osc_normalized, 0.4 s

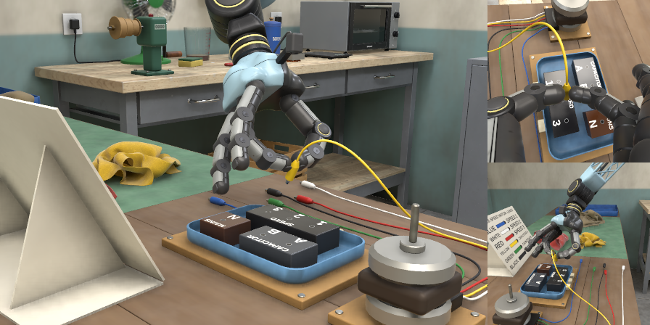R 773 -42 121, 1 69 -72, 99 8 9, 4, tips 0 -17 158, 30 95 176, 0 10 161, -30 95 176. Base. Camera 1174 658 333, -41 -88 -25, -91 42 1

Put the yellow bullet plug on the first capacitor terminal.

[0.169, 0.260, -0.029, 0.490, 0.039, -0.307, 1.00, 0.000, 0.000, 0.000, 0.000, 0.000, 0.000, 0.000, 0.000, 0.000, 0.000, 0.000, 0.000, 0.000, 0.000, 0.000]
